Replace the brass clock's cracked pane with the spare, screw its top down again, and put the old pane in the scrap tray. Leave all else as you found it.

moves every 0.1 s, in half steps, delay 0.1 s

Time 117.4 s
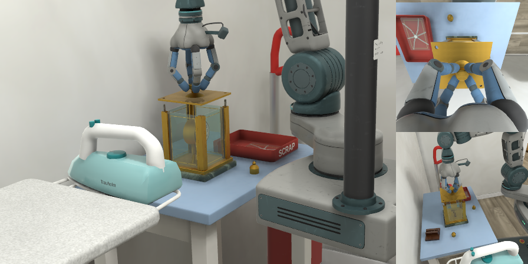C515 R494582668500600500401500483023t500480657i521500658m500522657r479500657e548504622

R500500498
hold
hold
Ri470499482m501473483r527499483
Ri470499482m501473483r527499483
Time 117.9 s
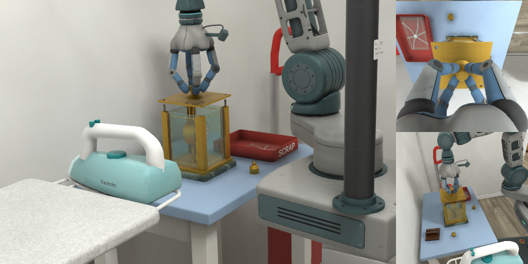C515 R494583668500600500401500483023t500480657i521500658m500522657r479500657e548504622

Ri470499482m501473484r527499484
R500500500
R500502500498500500500i470499482m501473484r527499484
R502506498i470499482m501473484r527499484
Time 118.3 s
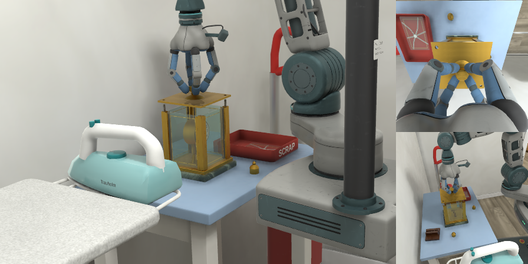C515 R494583668500600500401500483023t500480657i521500658m500521657r479500657e548504622

R502506500i470499482m501473484r527499484
R502508500i470499482m501473484r527499484
R500508500i470499482m501473484r527499484
R500508500i470499482m501473484r527499484
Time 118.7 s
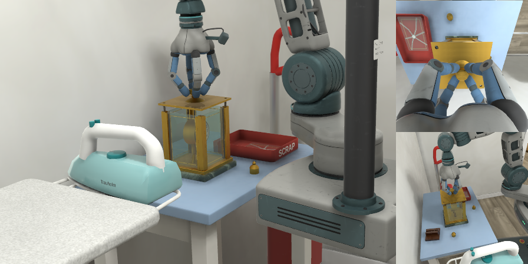C515 R494586668500600499401500483023t500480657i521500658m500521657r479500657e548504623

R500508498i470499482m501473484r527499484
R500508498i470499482m502473484r527499484
R500508500i470499482m502473484r527499484
R500508500i470499482m502473484r527499484
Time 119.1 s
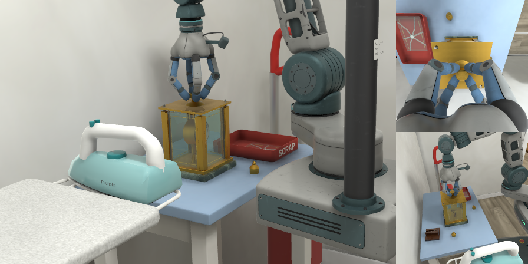C515 R494588667500600499401500483023t500480657i521500658m500521657r479500657e548505623

R502508500i470499482m502473484r527499484
Ri470499482m502473484r527499484
Ri470499482m502473483r527499483
Ri470499482m502473483r528499483
Ri470499482m502473483r527499483
R500502500t500512494i480499489m501482490r519499490
Rt500503499i495500498m500496498r505500498
Rt500498500i502500500m500502500r498500500
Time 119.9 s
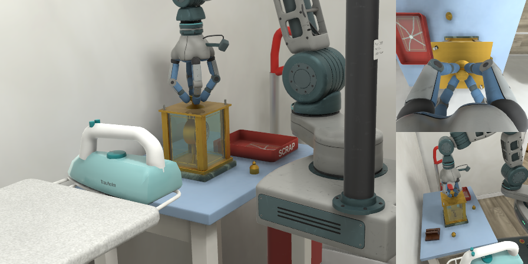C515 R494589667500600499401500483023t500479657i521500658m500522657r478500657e547505624

Rt500496500i503500500m500503500r497500500
Rt500493500i508500500m500506500r494500500
Rt500488500i513500499m500512500r488500500
Rt500491500i510500499m500508500r491500500
Rt500496500i505500499r495500500
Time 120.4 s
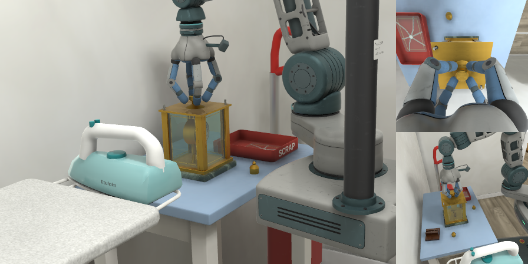C515 R494590667500600499401500483039t500471657i529500658m500529657r471500657e547505624

Ri501500500
R500498500m500500501
hold
R500498500
R500494500
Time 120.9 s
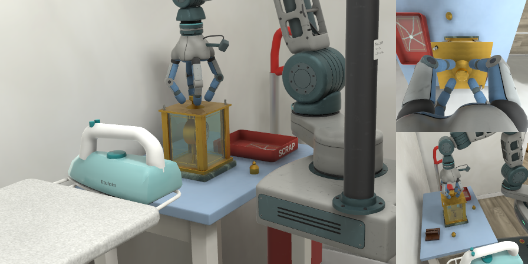C515 R494589667500600499401500483047t500467657i534500657m500533657r467500657e547505624

R500478500
R500464500
R495458497
R486460490
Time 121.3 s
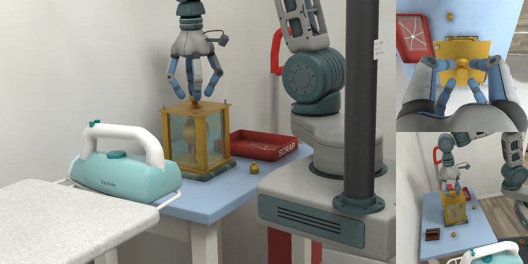C515 R494585667500600499401500483047t500467657i534500657m500533658r467500657e548504623

R468470475
R451482457
R434492442
R429500437
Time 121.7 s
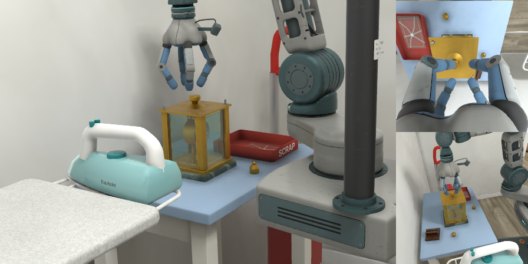C515 R488579663500600499401500483047t500467657i534500657m500533658r467500657e545504621

R436514441
R445532450
R456554456
R464574463
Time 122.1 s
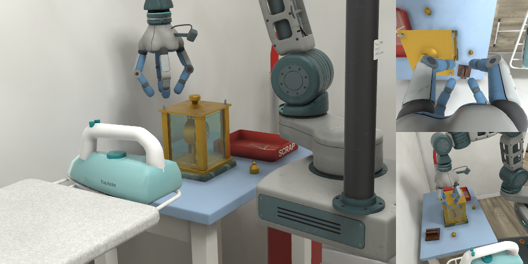C515 R474582650500600499401500483047t500467657i534500657m500533658r467500657e537505618

R473588472
R483596481
R490600487
R493600493502500502500
